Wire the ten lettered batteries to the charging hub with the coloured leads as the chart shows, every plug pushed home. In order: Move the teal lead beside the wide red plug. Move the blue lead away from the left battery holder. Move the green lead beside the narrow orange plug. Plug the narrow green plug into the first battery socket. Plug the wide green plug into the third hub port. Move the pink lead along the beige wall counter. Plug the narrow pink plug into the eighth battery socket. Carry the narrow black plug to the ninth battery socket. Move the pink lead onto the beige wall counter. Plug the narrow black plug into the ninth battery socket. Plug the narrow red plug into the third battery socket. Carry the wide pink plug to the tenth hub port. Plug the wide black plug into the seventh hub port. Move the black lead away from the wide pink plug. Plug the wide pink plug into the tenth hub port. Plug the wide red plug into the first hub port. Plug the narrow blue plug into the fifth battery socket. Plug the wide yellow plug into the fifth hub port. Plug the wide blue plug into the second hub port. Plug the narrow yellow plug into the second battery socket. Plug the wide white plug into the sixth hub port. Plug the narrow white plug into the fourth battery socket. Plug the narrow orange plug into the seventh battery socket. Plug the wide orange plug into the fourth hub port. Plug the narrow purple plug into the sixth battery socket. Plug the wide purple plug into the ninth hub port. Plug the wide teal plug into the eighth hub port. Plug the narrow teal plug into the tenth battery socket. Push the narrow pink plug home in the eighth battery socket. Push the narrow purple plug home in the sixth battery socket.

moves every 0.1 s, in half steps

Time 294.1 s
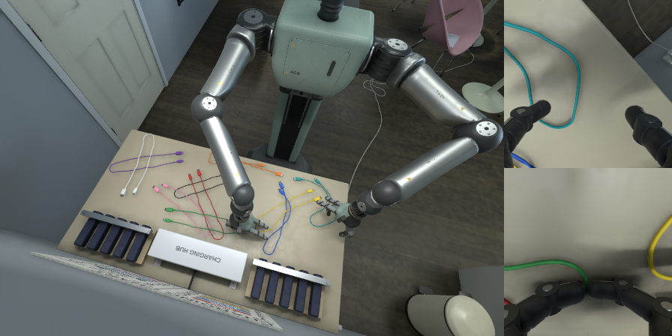C562 R505745307501599489599497484000t500489628i523601631m500507630r477602629e476641376 L600730311489599497542502409073t500546645i523398630m500456647r477398629e664625346

Rm500496501
Rt500503501m500496501
Rt500504501m500496501
Rt500499500m500499500
Rt500502499i500501499m500496498r500498502
Rt500504498i500498502m500492496r500494505
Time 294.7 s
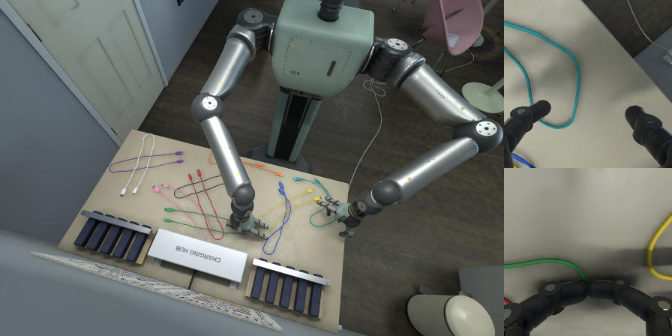C562 R506745307501599489599498484000t500490628i523600631m500505630r477603629e477641376 L600730311489599497542502409073t500546645i523398630m500456647r477398629e664625346

Rt500505497i500494505m500491495
Rt500505498i500492506r500494505
Ri500492507r500494505
Rr500494505
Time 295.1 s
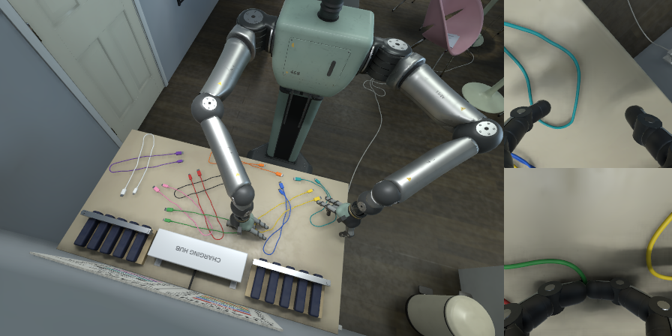C562 R506745307501599489599497484000t500490628i523600632m500505630r477596635e476641376 L600730311489599497542502409073t500546645i523398630m500456647r477398629e664625346

Ri500494505r500493505
Ri500491507
Ri500490507
Ri500491507r500494504
